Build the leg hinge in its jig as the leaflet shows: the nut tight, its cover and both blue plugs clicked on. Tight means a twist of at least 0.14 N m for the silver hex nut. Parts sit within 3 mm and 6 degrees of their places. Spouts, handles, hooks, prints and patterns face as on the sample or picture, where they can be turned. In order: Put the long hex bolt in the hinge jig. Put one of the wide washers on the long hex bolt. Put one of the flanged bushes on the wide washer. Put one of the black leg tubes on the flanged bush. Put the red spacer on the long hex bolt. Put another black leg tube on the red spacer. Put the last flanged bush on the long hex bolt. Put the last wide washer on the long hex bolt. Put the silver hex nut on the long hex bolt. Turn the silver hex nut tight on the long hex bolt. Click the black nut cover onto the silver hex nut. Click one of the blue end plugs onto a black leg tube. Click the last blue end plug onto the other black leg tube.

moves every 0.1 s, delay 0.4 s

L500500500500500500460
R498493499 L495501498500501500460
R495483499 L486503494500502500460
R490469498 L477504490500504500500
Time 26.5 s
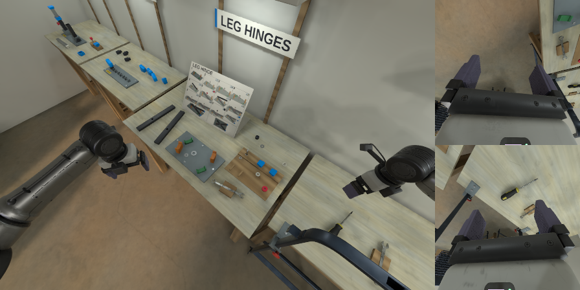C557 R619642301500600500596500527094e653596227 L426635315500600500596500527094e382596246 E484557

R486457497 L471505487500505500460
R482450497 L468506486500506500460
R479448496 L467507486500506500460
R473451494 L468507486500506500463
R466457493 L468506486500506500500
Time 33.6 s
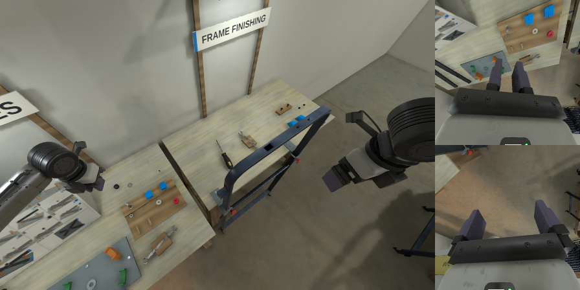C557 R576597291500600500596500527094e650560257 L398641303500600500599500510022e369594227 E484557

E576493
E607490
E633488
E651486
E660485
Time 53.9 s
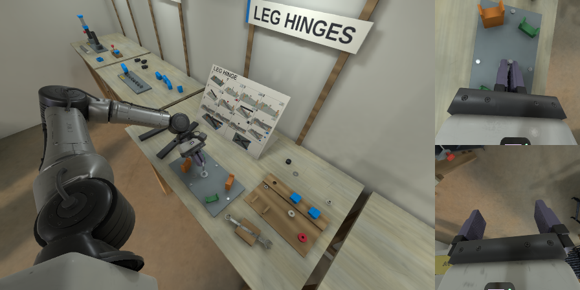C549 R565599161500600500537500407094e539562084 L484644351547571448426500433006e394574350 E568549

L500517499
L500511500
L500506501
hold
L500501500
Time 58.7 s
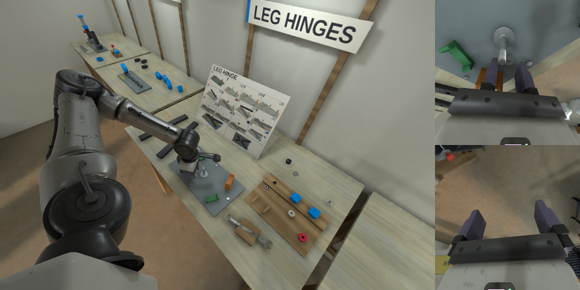C549 R565599161500600500537500407094e539562084 L474655349500600500473500404034e404567356 E568549

L499504501500509500500e499504500
L499505500
L500507500
hold
L500502500
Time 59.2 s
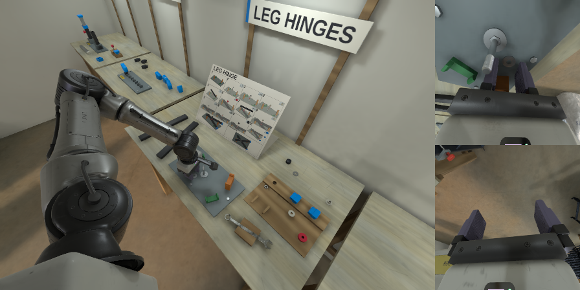C549 R565599161500600500537500407094e539562084 L473658349500600500448500415034e405567357 E568549

hold
L500500500500500500466
hold
hold
hold
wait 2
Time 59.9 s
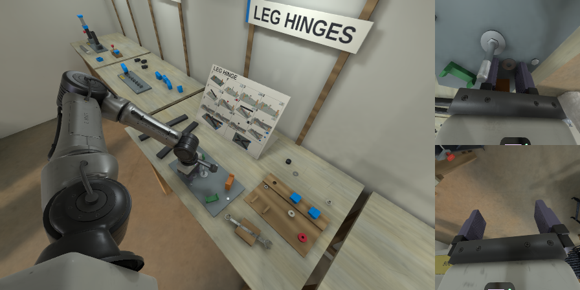C549 R565599161500600500537500407094e539562084 L473660349500600500445500416034e405568357 E568549

hold
hold
L500490500
L500478500
L502464500500498500500
L505455500500496500500
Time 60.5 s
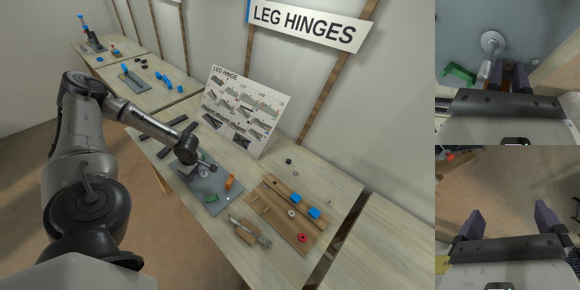C549 R565599161500600500537500407094e539562084 L473660349500600500445500416021e405568357 E568549

L511454501500492500500
L517460501500488500500
L521476502500486500500
L521491502500486500500
L514505501500491500500
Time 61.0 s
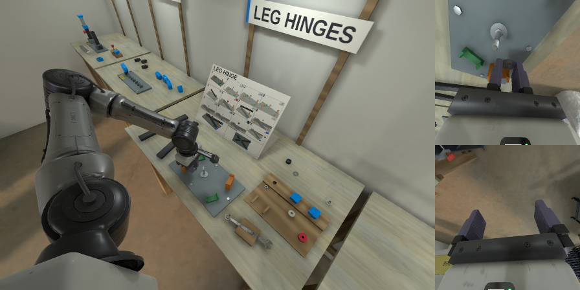C549 R565599161500600500537500407094e539562084 L474644349500600500449500414021e400565354 E568549

L506512500500496500500
L501510500
hold
hold
hold
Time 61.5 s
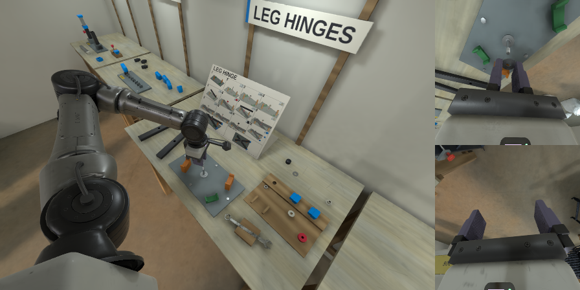C549 R565599161500600500537500407094e539562084 L483637350500600500467500406021e404567357 E568549

L499508500
L499515500
L500516500
L500512500
L500506501
hold
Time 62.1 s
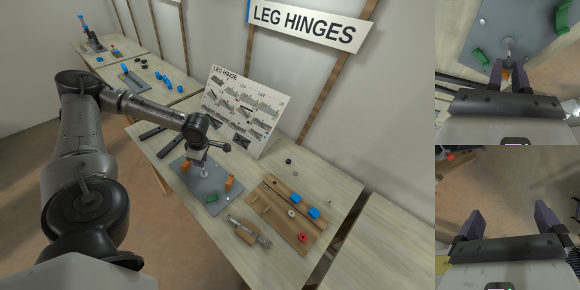C549 R565599161500600500537500407094e539562084 L483640350500600500468500405021e406567357 E568549

L500500500
hold
L500502500
L500510500
L500519500
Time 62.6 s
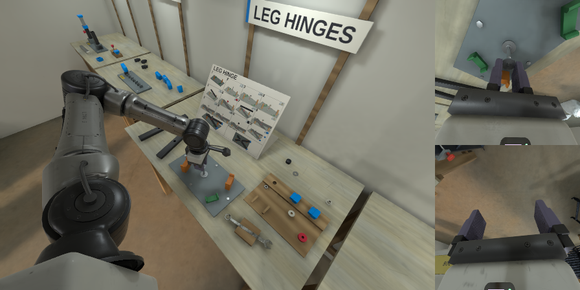C549 R565599161500600500537500407094e539562084 L483645350500600500468500405021e407568358 E568549

L501526499
L501528499
L500522500
L499514500
L499507500
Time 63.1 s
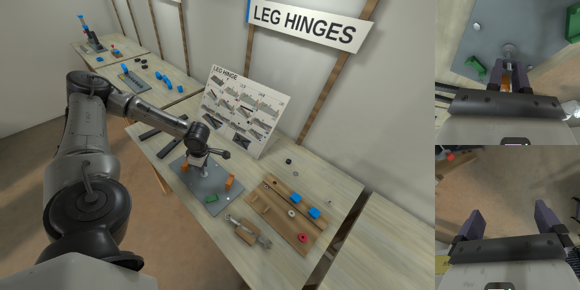C549 R565599161500600500537500407094e539562084 L483650350500600500468500405021e409569359 E568549

hold
hold
L501500500500500500513
hold
hold
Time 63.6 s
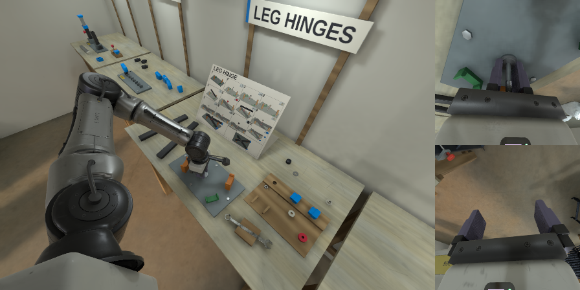C549 R565599161500600500537500407094e539562084 L483659350500600500468500405021e413571361 E568549

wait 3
L500493500
L499483500
L504472499
L514464497500499500500
L529469493500497500500
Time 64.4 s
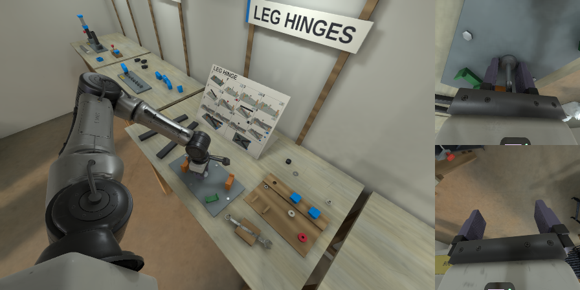C549 R565599161500600500537500407094e539562084 L483659350500600500468500405034e413571361 E568549

L545483489500495500500
L555496486500495500500
L558501485500495500500e559518516
L556503486500495500500e560514511
L556503487500495500500e559512507
